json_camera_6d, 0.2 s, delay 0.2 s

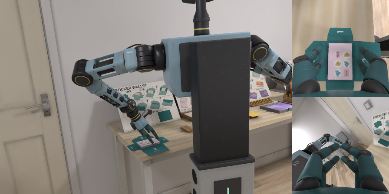R 249 -199 1336, -97 19 -14, -1 54 84, 4, tips 19 -10 131, 19 10 131, -19 10 131, -19 -10 131. L 23 214 1332, 52 76 39, 41 17 -90, 86, tips 19 51 131, 19 -51 131, -19 -52 131, -19 51 131. Base. Camera 1350, -8 -97 -22
{"right": {"position": [0.249, -0.199, 1.336], "rotation": [-0.230, -0.821, 0.523, -0.014, 0.540, 0.841], "gripper": 0.004, "thumb": [0.019, -0.010, 0.131], "index": [0.019, 0.010, 0.131], "middle": [-0.019, 0.010, 0.131], "ring": [-0.019, -0.010, 0.131]}, "left": {"position": [0.023, 0.214, 1.332], "rotation": [0.746, -0.628, 0.222, 0.411, 0.171, -0.896], "gripper": 0.086, "thumb": [0.019, 0.051, 0.131], "index": [0.019, -0.051, 0.131], "middle": [-0.019, -0.052, 0.131], "ring": [-0.019, 0.051, 0.131]}, "base": [0.000, 0.000, 0.000]}

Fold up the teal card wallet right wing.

{"right": {"position": [0.249, -0.199, 1.335], "rotation": [-0.230, -0.821, 0.523, -0.014, 0.540, 0.841], "gripper": 0.004, "thumb": [0.019, -0.009, 0.131], "index": [0.019, 0.010, 0.131], "middle": [-0.019, 0.010, 0.131], "ring": [-0.019, -0.010, 0.131]}, "left": {"position": [0.022, 0.197, 1.327], "rotation": [0.745, -0.629, 0.222, 0.410, 0.170, -0.896], "gripper": 0.086, "thumb": [0.019, 0.051, 0.131], "index": [0.019, -0.051, 0.131], "middle": [-0.019, -0.052, 0.131], "ring": [-0.019, 0.051, 0.131]}, "base": [0.000, 0.000, 0.000]}
